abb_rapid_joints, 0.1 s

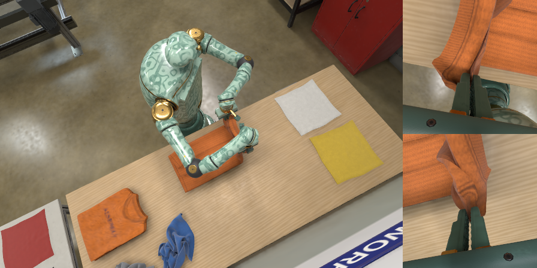R joints 81 43 -61 100 133 -139 -30, 505 -239 1007, 0 -1 -100, 70 71 0, 6. L joints 89 -5 -76 98 132 -135 106, 357 -90 1009, 1 0 -100, -70 -71 -1, 4. Torso joints 308. Base. Camera 509 -615 2189, -20 31 -93, 94 33 -9
T_ROB_R: MoveAbsJ [81.4,43.0,-61.3,99.5,133.2,-139.4,-30.1], vmax, fine, tool0;
T_ROB_R: g_MoveTo 5.6;
T_ROB_L: MoveAbsJ [88.6,-4.7,-75.9,98.1,132.1,-135.1,106.1], vmax, fine, tool0;
T_ROB_L: g_MoveTo 3.6;
Set_torso [308.1];
Set_base [0.0,0.0,0.0];

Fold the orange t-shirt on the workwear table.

T_ROB_R: g_MoveTo 7.3;
T_ROB_L: g_MoveTo 0.7;
Set_base [-30.3,-32.2,0.0];
